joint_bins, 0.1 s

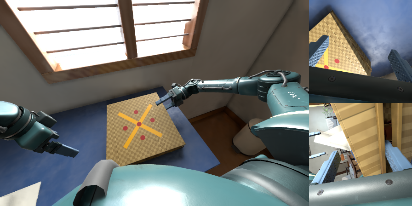R joints 73 57 -105 76 -12 62 -33, 473 -206 98, -1 93 -36, 16 -35 -92, 78. L joints 120 57 -118 131 -82 68 -162, 358 178 201, 10 -15 -98, 79 61 -1, 110. Torso joints 367. Base. Camera 105 -30 537, 65 -26 -71, -37 -93 0

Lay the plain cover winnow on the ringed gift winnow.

136 129 122 136 116 118 141 181 128 128 128 128 128 128 128 255 128 128 128 128
